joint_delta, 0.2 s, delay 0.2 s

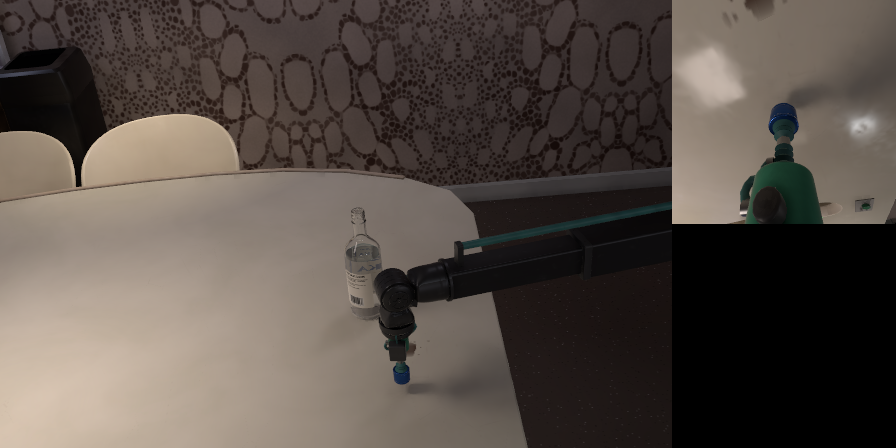R joints -14 91 214 245 0 -91 -70, 961 228 52, 0 0 -100, -100 10 0, 0. Torso joints 677. Camera 933 1525 1144, 8 -86 -50, -99 -3 -11

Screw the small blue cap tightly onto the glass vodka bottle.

R520557504503500444340500
